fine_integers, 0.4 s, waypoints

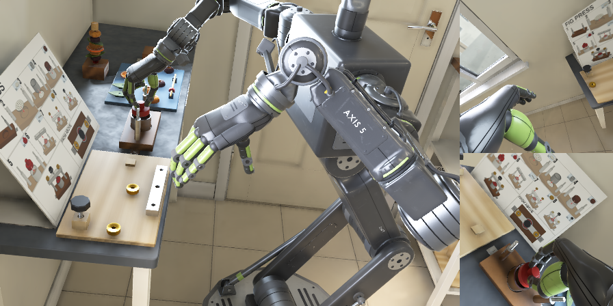R 438 -261 96, 0 -1 -100, 100 3 0, 12, tips 15 32 124, 24 58 125, 6 59 125, -10 43 56, -22 42 50. L 407 358 325, 0 -1 -100, -100 0 0, 96, tips 15 12 123, 21 -106 124, 4 -106 125, -13 -107 122, -28 -104 102. Base. Camera 613 987 806, -28 -78 -56, -96 26 13
43796,-26127,9613,21902,22464,-64,1210,1499,3180,12402,2387,5847,12532,568,5932,12509,-1019,4295,5571,-2203,4204,5049,40698,35788,32499,22202,-22190,74,9600,1509,1198,12309,2109,-10565,12424,399,-10619,12530,-1253,-10689,12154,-2813,-10438,10222,0,0,0

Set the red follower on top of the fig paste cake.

43715,-26021,9418,21909,22468,-89,0,1588,4281,12065,2269,5373,12356,627,5384,12337,-1054,4247,5555,-2137,4118,5091,40648,35790,32513,22199,-22190,93,9600,1509,1198,12309,2109,-10565,12424,400,-10619,12530,-1253,-10689,12154,-2813,-10437,10222,-1,-4,-2
